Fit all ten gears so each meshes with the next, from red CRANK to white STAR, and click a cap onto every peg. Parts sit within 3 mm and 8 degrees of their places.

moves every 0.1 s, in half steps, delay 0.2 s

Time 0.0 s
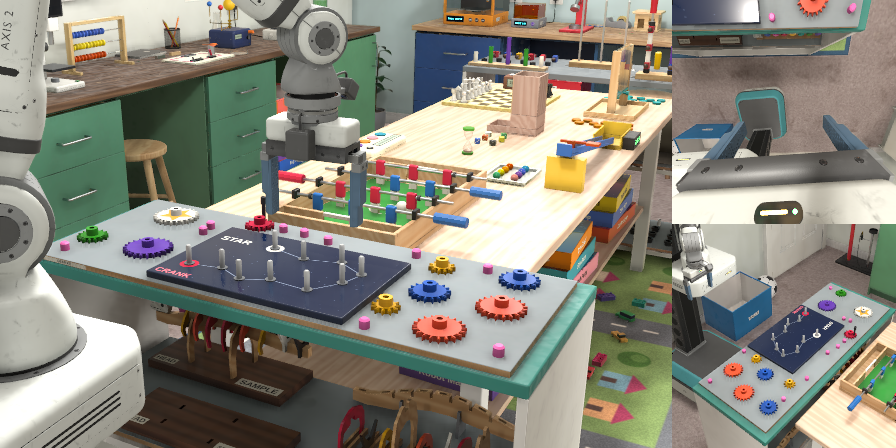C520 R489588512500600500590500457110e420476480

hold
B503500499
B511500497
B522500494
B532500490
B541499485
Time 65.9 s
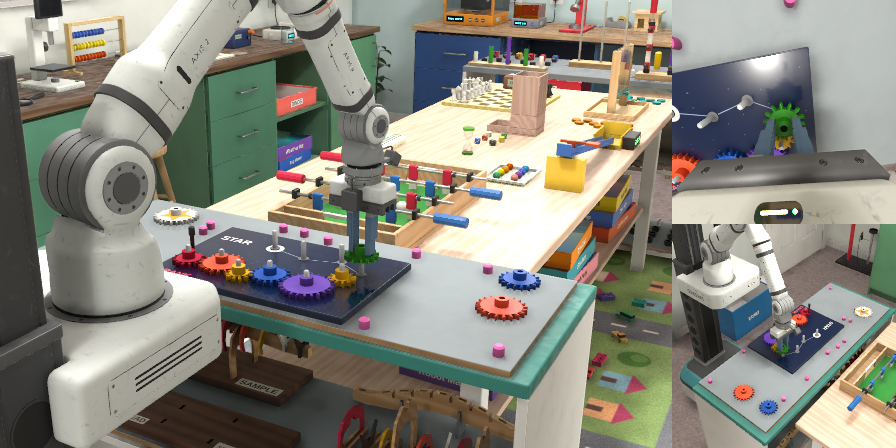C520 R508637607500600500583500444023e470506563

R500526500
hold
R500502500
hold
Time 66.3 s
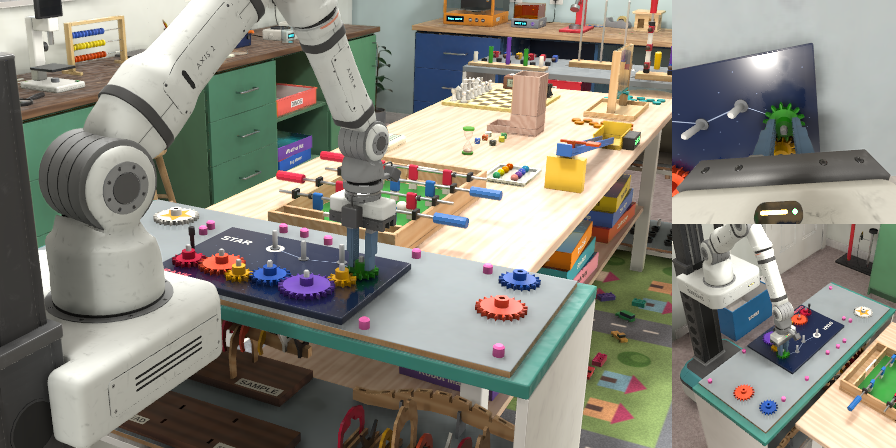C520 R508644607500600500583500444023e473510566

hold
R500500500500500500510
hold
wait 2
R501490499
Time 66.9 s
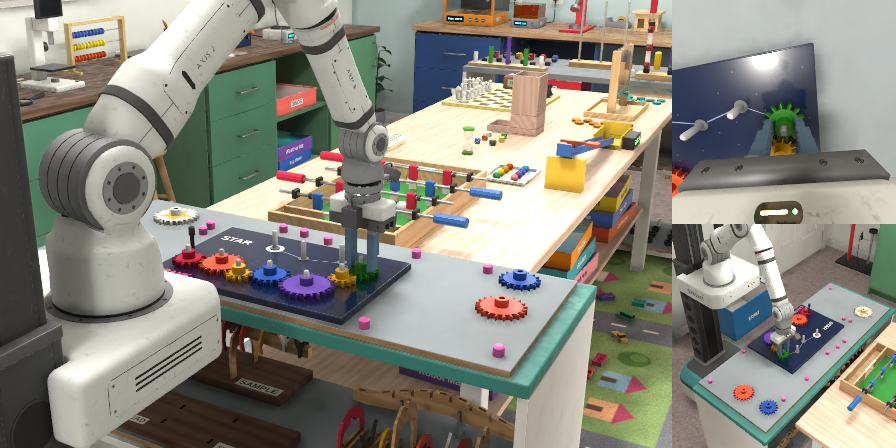C520 R508645607500600500583500444033e473511566

R501476499
R504458498
R508444494
R522448487
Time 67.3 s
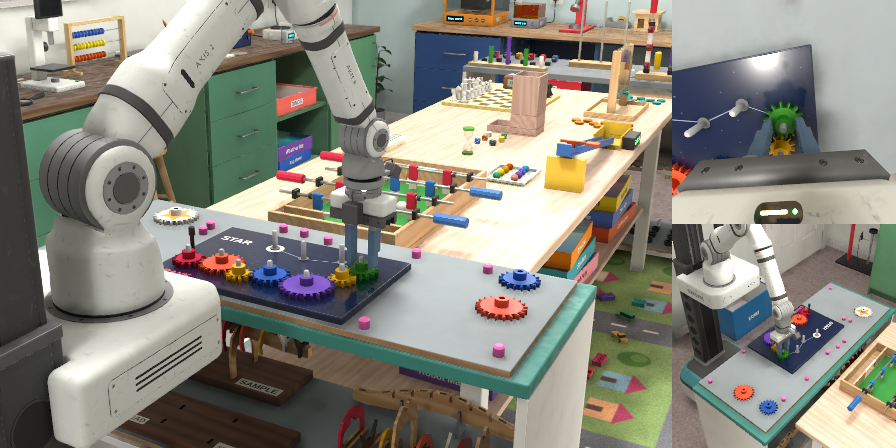C520 R508642607500600500583500444033e472509565

R540470479
R564490471500498500500
R584500460500496500500
R598500451500494500500
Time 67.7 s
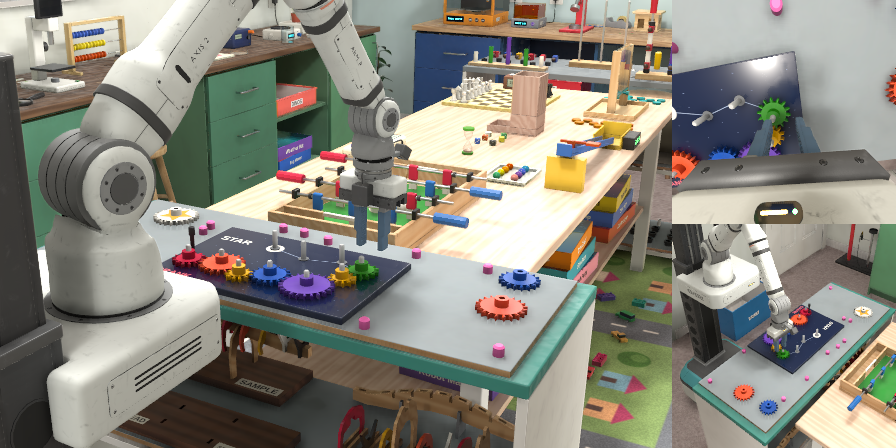C520 R514633604500600500583500444033e471505560

R602500449500494500500
R603500450499494499500
R603500450499494499500
R602502449500494497500
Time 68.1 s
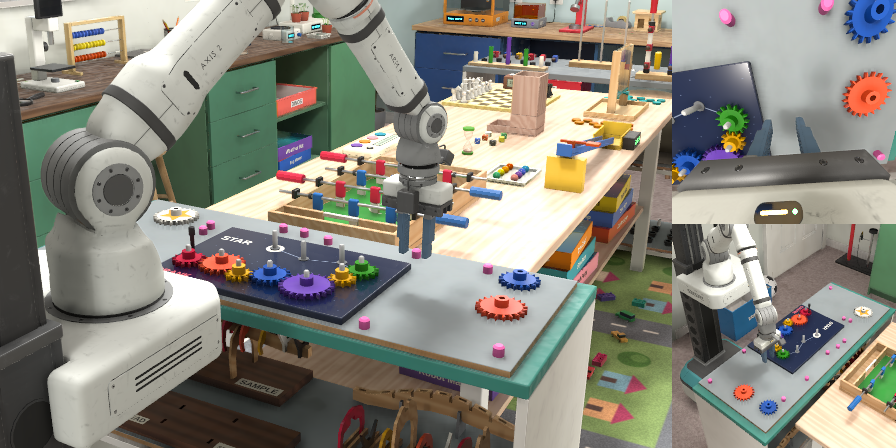C520 R536633592500600500585501447033e483509553

R602506449501496499500
R596514452
R591526455500498500500
R572536465
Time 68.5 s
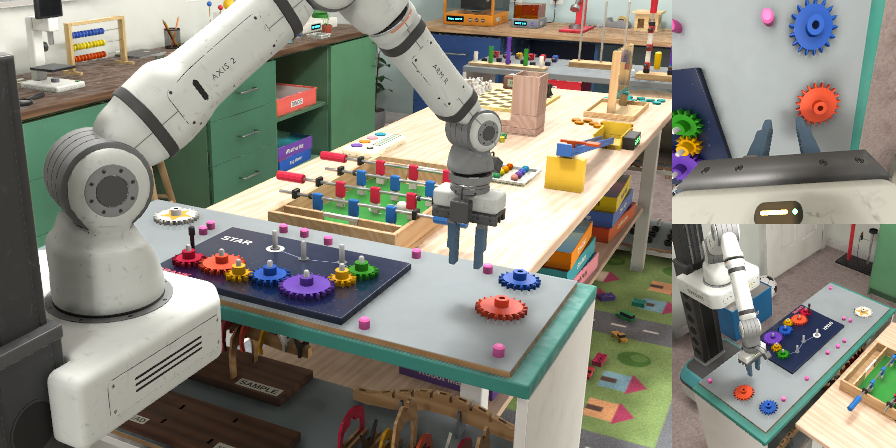C520 R554634583500600501587500450033e491514549

R541538478
R517530493
R504516498
hold
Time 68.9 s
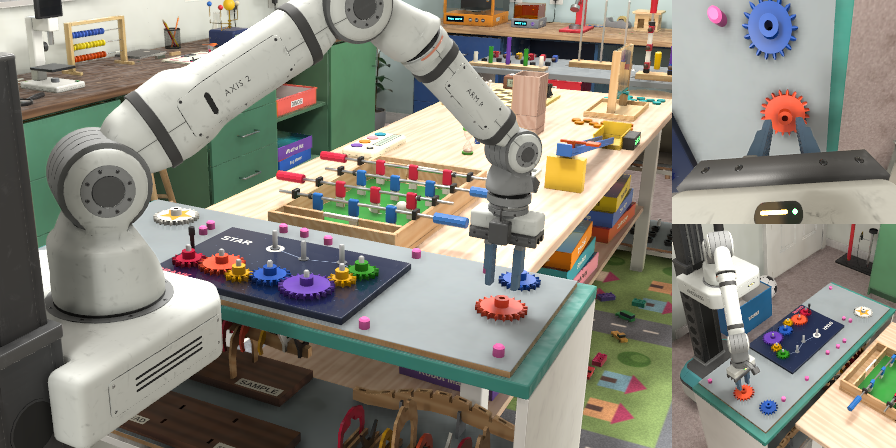C520 R566641577500600501587501451033e500524545

hold
hold
R499500501
hold
hold
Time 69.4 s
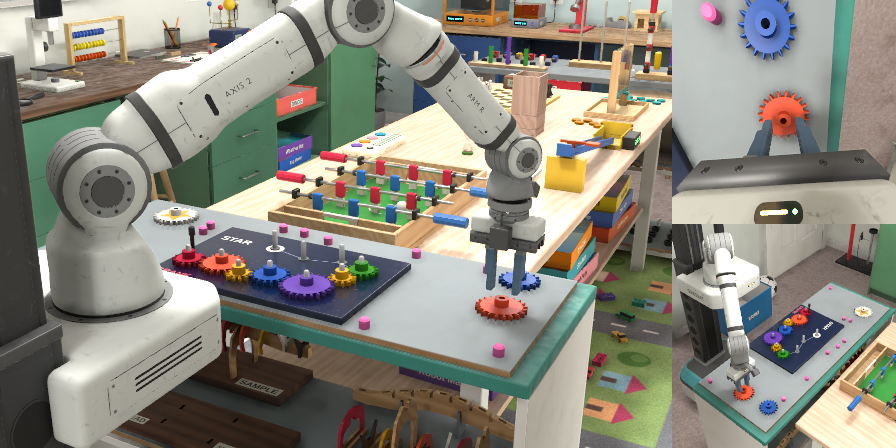C520 R566642577500600500587500451033e501526545

hold
R500512500
R499522499
R499530499
R500526500
R500518500
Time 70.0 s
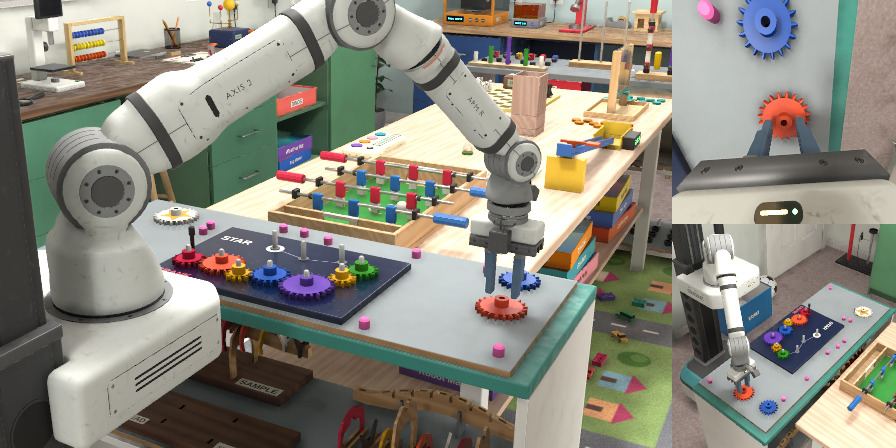C520 R566644577500600500587500451033e501527546

hold
hold
hold
hold
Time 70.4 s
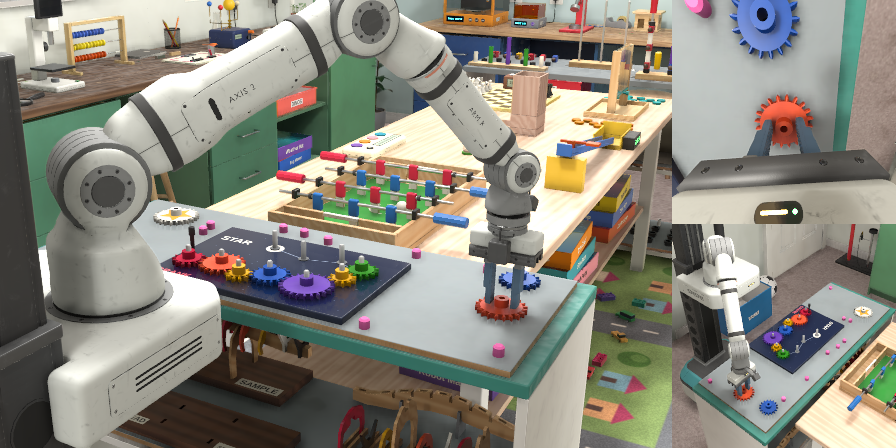C520 R566648577500600500587500451033e502529546

R500500500500500500467
hold
hold
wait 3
R500496500
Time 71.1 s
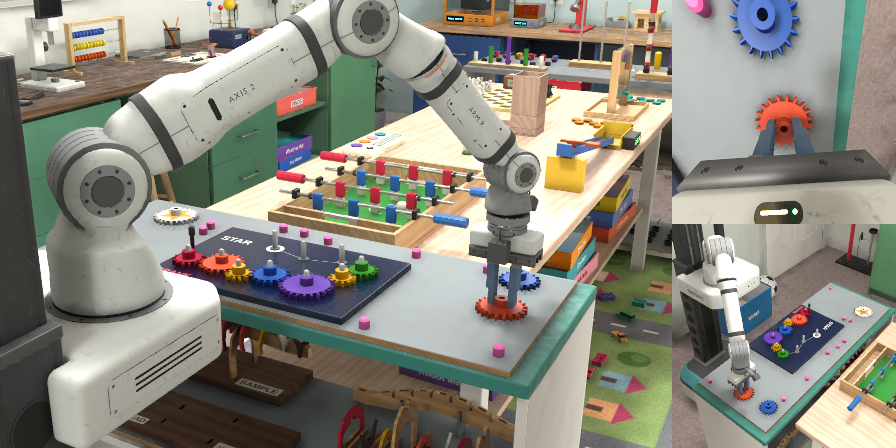C520 R566648577500600500587500451023e502529546

R497482500
R495462503
R480436514
R460420526
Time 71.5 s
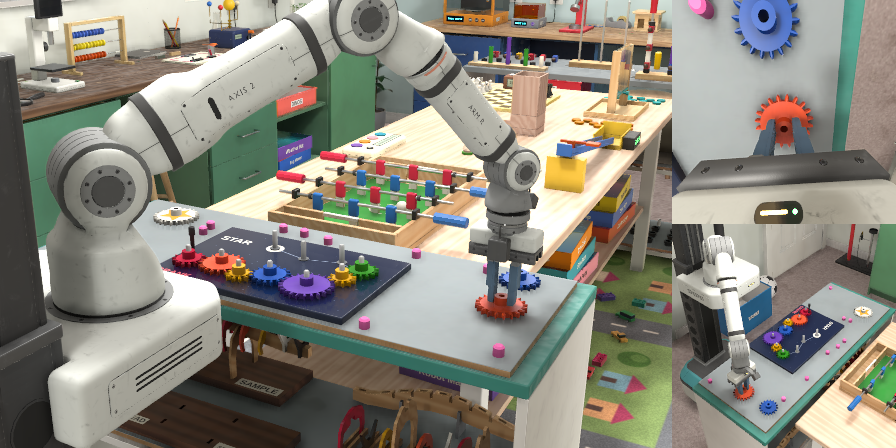C520 R566646577500600500587500451023e502528546

R434426543500502500500
R415446553
R406470561499504501500
R403486564
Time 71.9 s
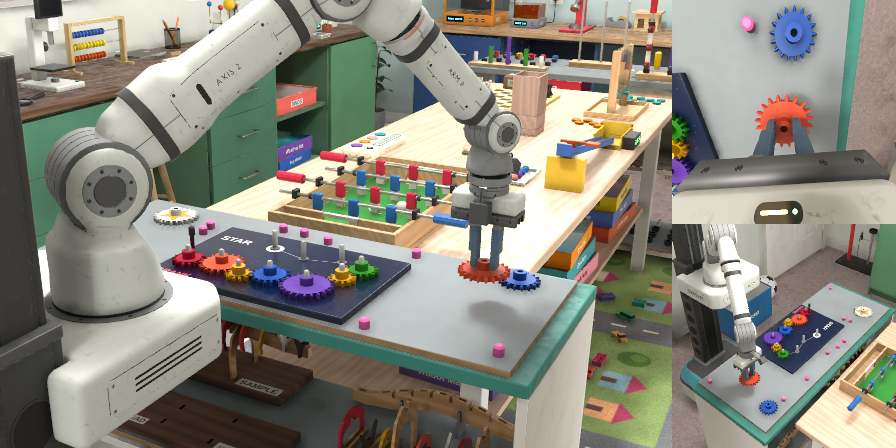C520 R554631585501600501586500450023e491515548

R399496565500504500500
R397498564
R399498565501504501500
R400500564501504501500
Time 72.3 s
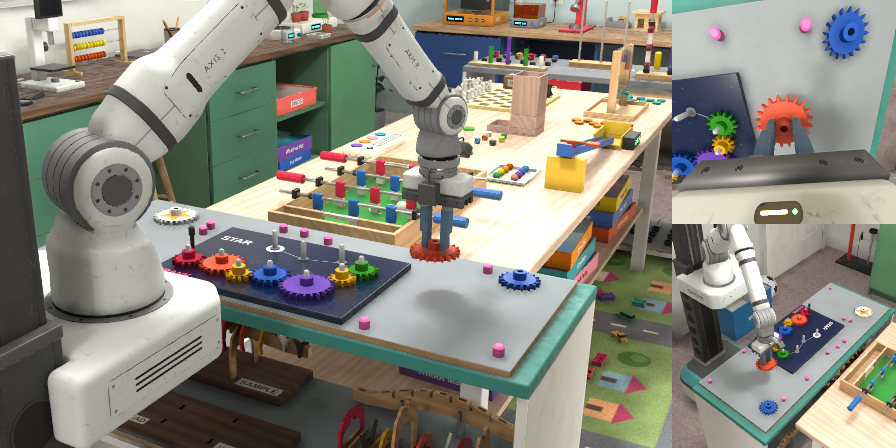C520 R537630596501600500585499448023e483510554

R402500565
R400500564500502500500
R403504561
R410508556
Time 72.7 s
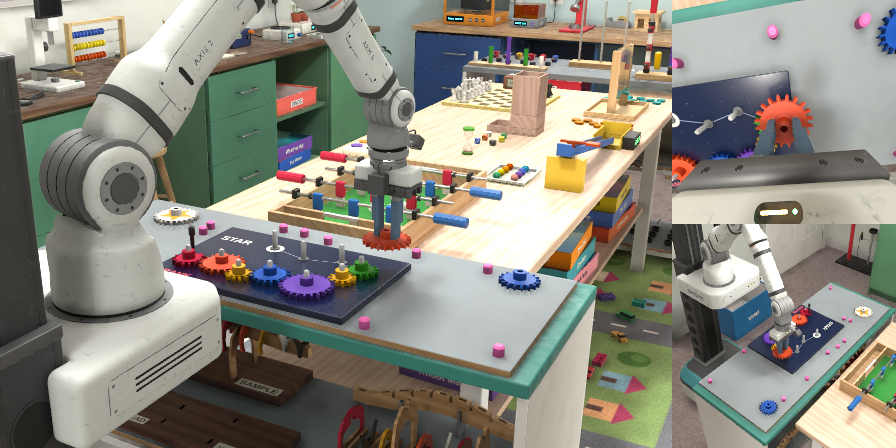C520 R514630612501600500584500446023e470506563

R433514542
R458518526
R482514511
R493508505
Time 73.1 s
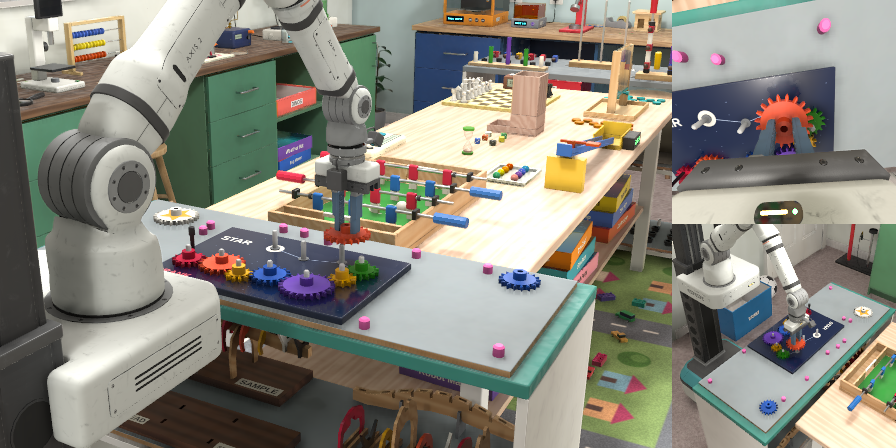C520 R501632620501600500584499446023e464506568

hold
hold
R501500499
hold
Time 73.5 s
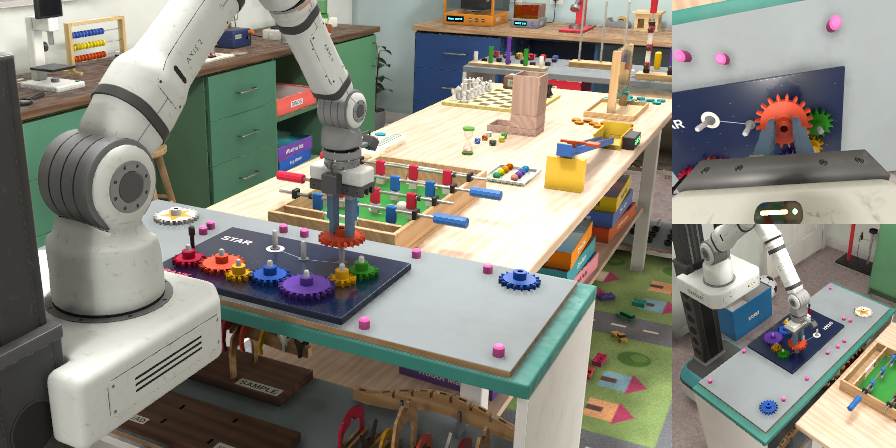C520 R499634622500600500584500446023e464507569

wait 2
R500504500
R500510500500502500500
R500514500
R499518499
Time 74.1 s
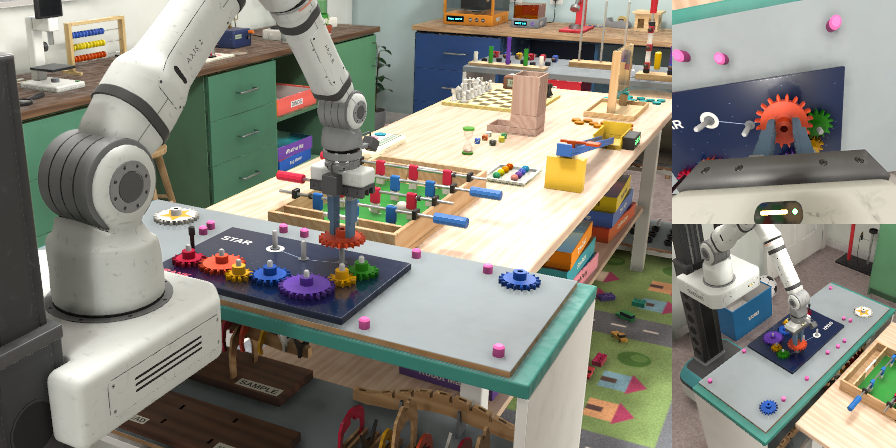C520 R499634621500600500584500446023e464507569

R499530499
R501542499
R500540500
R499526499
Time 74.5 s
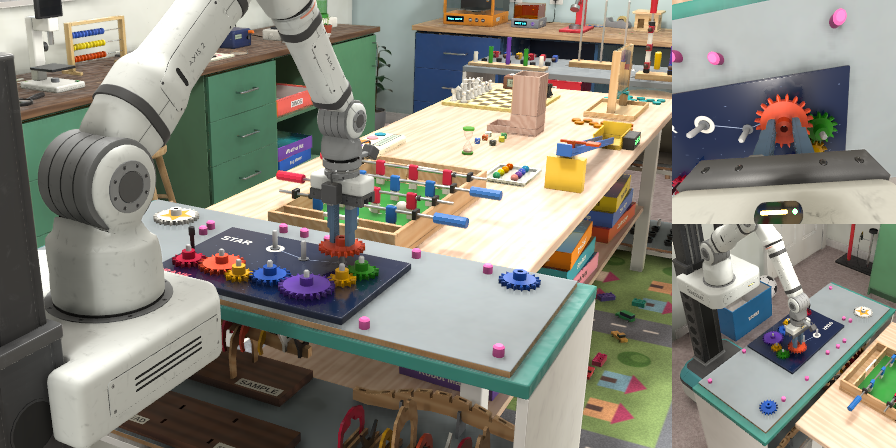C520 R499639621501600501583500445023e465509571

R499512499
hold
hold
hold
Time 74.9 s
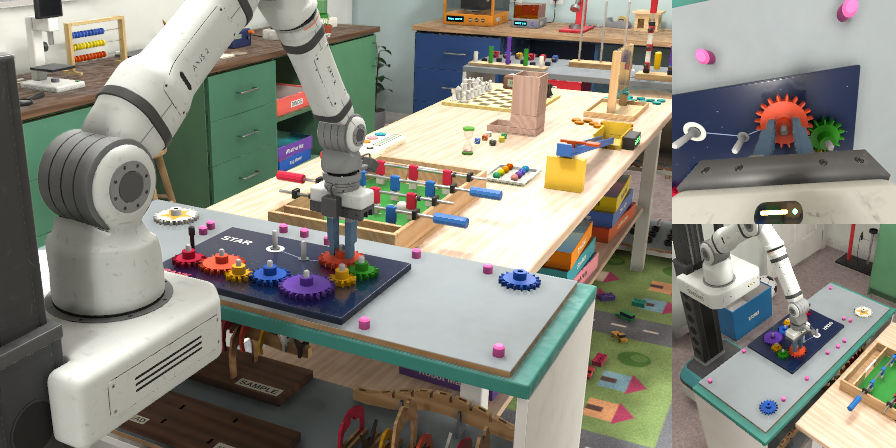C520 R499644621501600500583500445023e467513574

R500498500500500500510
hold
hold
hold
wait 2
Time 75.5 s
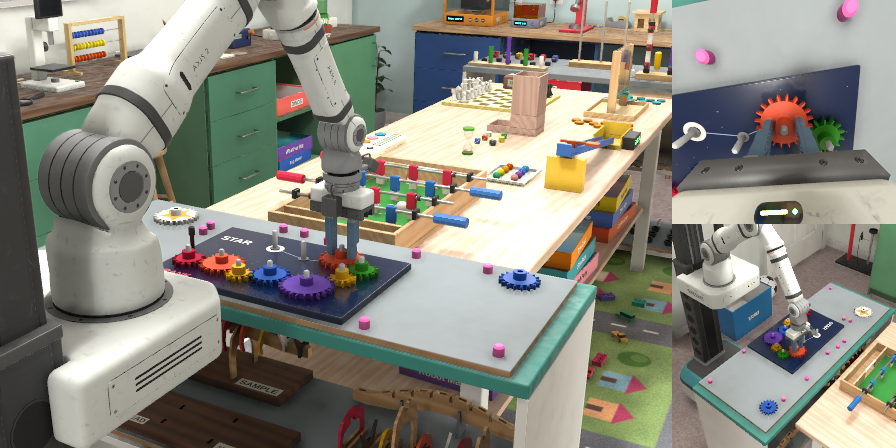C520 R499644621500600500583500445033e467513574

R500492497
R501478499
R503456500
R506434500
R515436498
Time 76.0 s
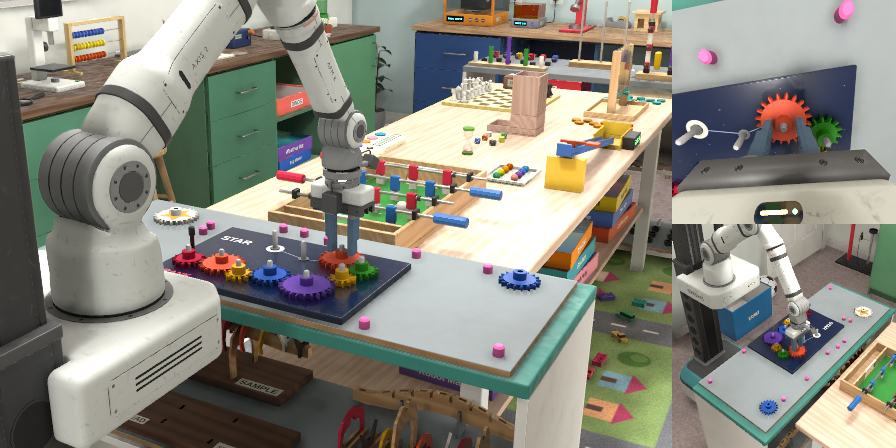C520 R499641621500600500583500445033e466512573

R529458494
R552482490499498501500
R579496487
R598500483500498500500
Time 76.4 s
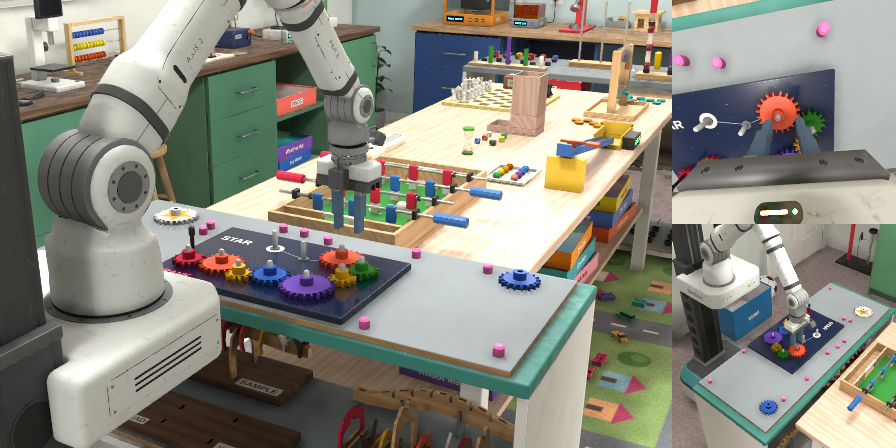C520 R503631620500600500584500445033e465506568

R607500480
R609500480500496500500
R612500480
R612502480501496499500
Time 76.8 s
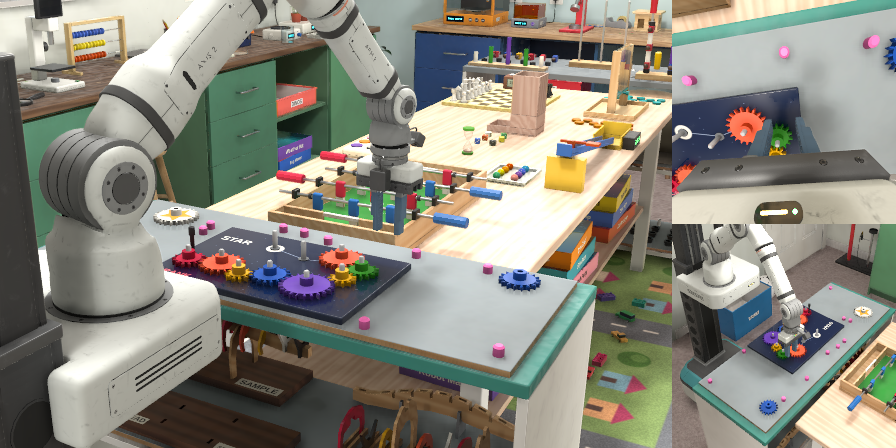C520 R523631617500600500584500446033e474511566

R611500481501496499500
R609500480
R612500480499498499500
R612504480499498499500
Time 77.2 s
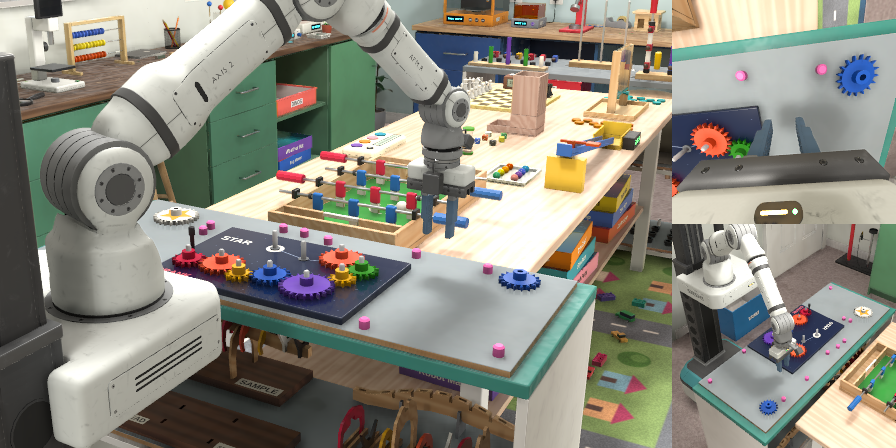C520 R545630612500600501586501449033e485519563

R609508480
R602522481501498499500
R590540484
R567550488
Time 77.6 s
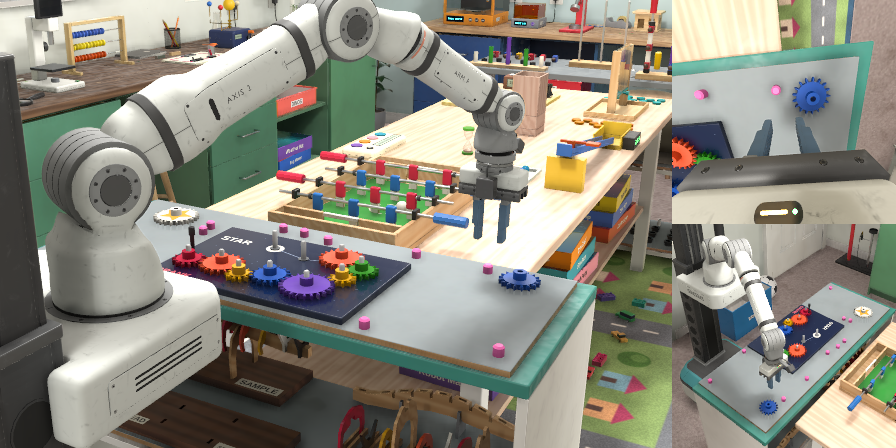C520 R567632608500600500587500450033e496533560

R537546495
R513530498
R503514500
R500506500
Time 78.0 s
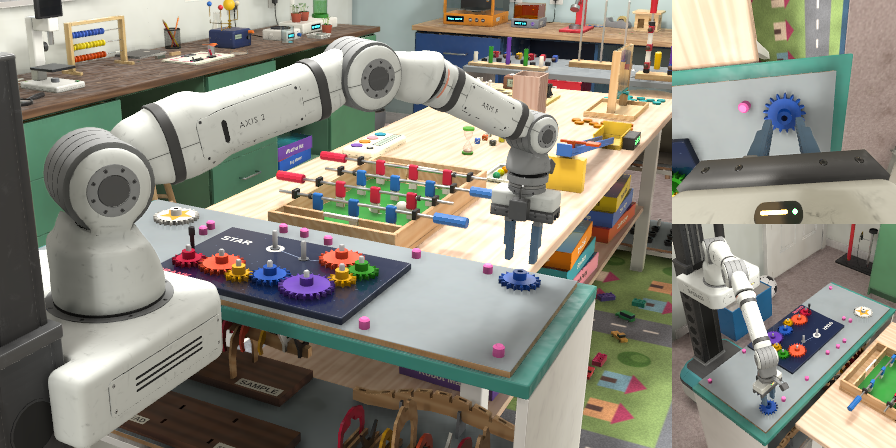C520 R579641605500600500587500450033e504550559

hold
hold
hold
hold
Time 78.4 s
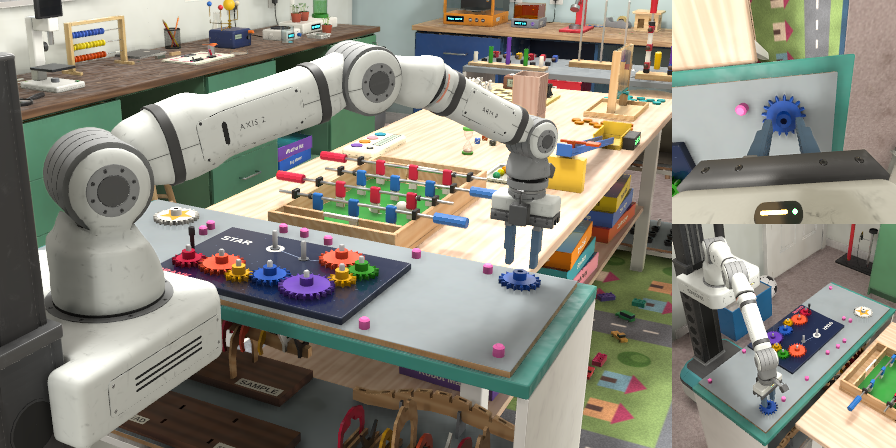C520 R579642605500600500587500450033e505552559

R499512499
R499524499
R499530499
R500526500
R500516500
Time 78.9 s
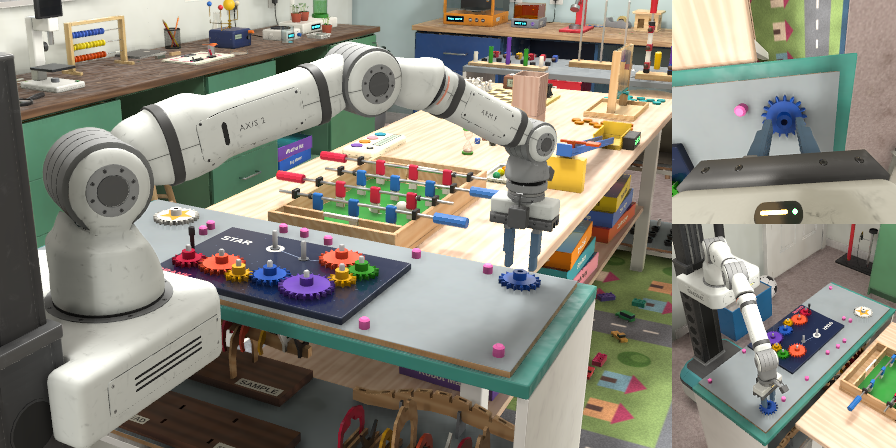C520 R579644605500600500587500450033e505553559

hold
hold
hold
R500500500
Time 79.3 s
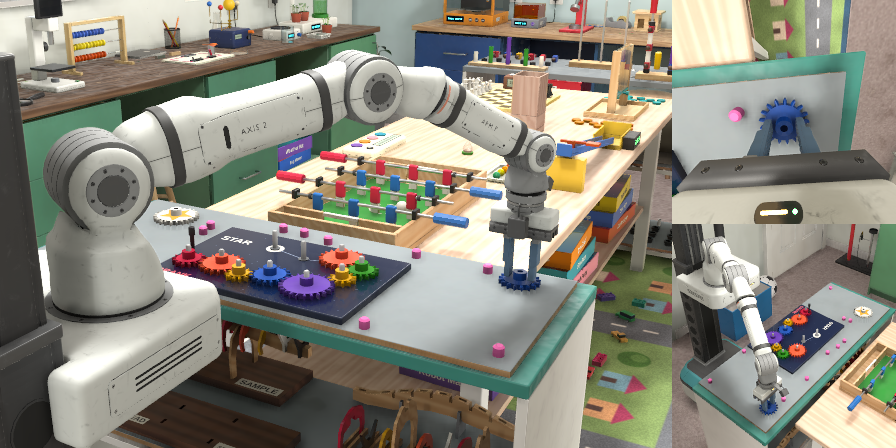C520 R579648605500600500587500450033e505555560

R500500500500500500467
hold
hold
hold
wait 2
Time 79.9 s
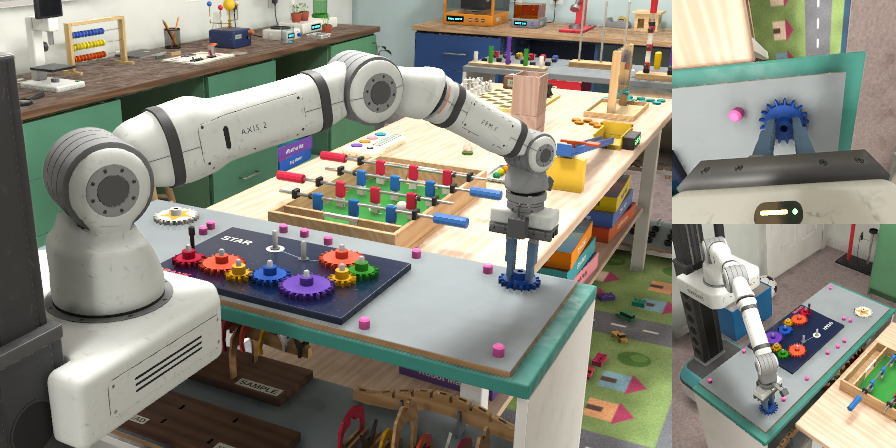C520 R579648605500600500587500450023e505555560

R500496500
R499484501
R494464500
R478438504
R456422507
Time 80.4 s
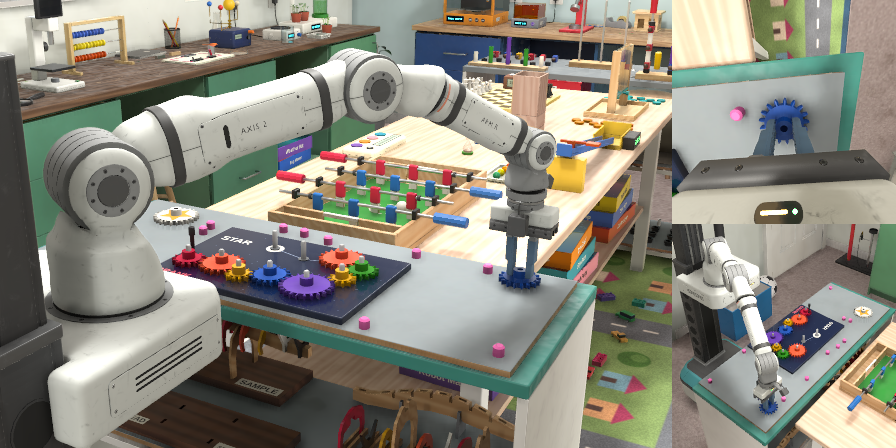C520 R579646605500600500587500450023e505555559

R429426514
R407444517
R393468520
R388482520
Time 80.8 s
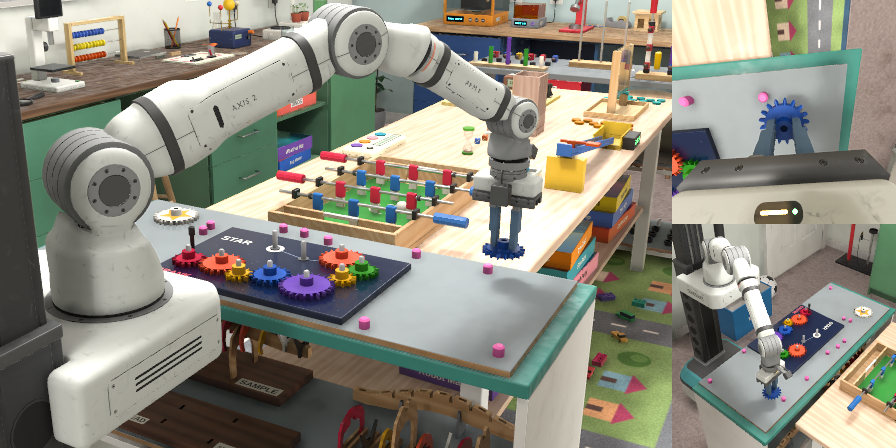C520 R566631608501600501587500450023e497533560

R385494521
R387498522499502501500
R387500522
R387498522
